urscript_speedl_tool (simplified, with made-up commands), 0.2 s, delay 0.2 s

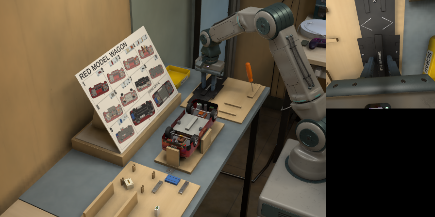R 174 949 1540, 0 100 1, -88 -1 48, 31. Camera 983, -1 57 82, 100 2 0

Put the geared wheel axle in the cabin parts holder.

speedl(in_tool([0.000, 0.001, -0.039, 0.00, 0.00, 0.00]), a=5)
rq_move(183)
